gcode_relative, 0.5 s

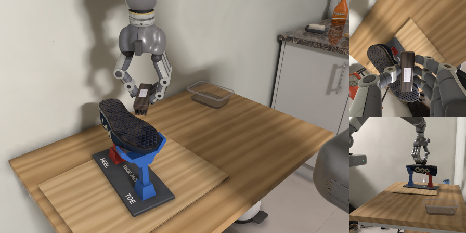R 598 233 250, 7 -2 -100, -66 -75 -3, 28, tips 0 -28 175, 30 23 178, 0 24 177, -30 24 177. Base. Camera -43 613 588, 70 -52 -49, -60 -80 -1

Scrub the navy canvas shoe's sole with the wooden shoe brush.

G91 G1 X50.4 Y-106.5 Z-25.8 A-3.0 B-6.1 C12.8 S13.0
